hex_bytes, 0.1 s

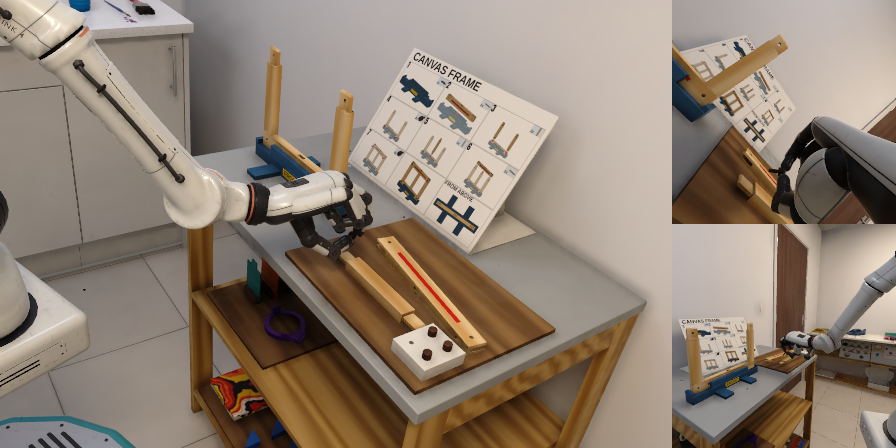R 100 593 913, 68 73 5, 64 -63 44, 0, tips 23 51 154, 26 80 157, 9 64 88, -15 61 79, -31 60 72. Base. Camera 671, 5 52 85, 99 -10 0

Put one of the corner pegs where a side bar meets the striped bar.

9287FC7AD80386F925FFF800800800800800800800800800800800800800800800800800800
